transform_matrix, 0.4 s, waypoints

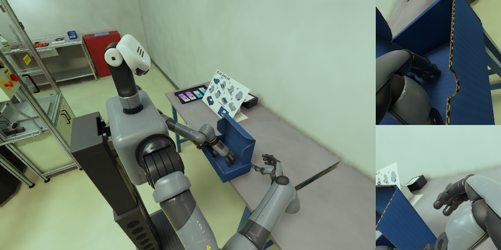R 524 -205 1061, -12 90 -42, 98 17 10, 60, tips 17 8 123, 27 84 125, 6 85 125, -16 85 121. L 458 -6 897, 16 6 -99, -46 89 -2, 96, tips 17 9 122, 29 -102 124, 6 -107 124, -18 -107 121. Base. Camera 22 -527 1737, 30 70 -64, 90 -43 -5
right matrix: -0.158 0.981 -0.116 0.524 0.403 0.171 0.899 -0.205 0.902 0.095 -0.422 1.061; gripper: 0.060; thumb: 0.017 0.008 0.123; index: 0.027 0.084 0.125; middle: 0.006 0.085 0.125; ring: -0.016 0.085 0.121
left matrix: -0.873 -0.461 0.158 0.458 -0.458 0.887 0.059 -0.006 -0.168 -0.020 -0.986 0.897; gripper: 0.096; thumb: 0.017 0.009 0.122; index: 0.029 -0.102 0.124; middle: 0.006 -0.107 0.124; ring: -0.018 -0.107 0.121
base: 0.000 0.000 0.000

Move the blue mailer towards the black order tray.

right matrix: -0.289 0.918 -0.272 0.495 0.531 0.390 0.753 -0.231 0.797 0.073 -0.600 1.052; gripper: 0.051; thumb: 0.017 0.016 0.123; index: 0.027 0.080 0.125; middle: 0.006 0.083 0.125; ring: -0.016 0.083 0.121
left matrix: -0.875 -0.461 0.147 0.457 -0.453 0.888 0.082 -0.002 -0.168 0.006 -0.986 0.889; gripper: 0.082; thumb: 0.018 0.008 0.122; index: 0.028 -0.091 0.127
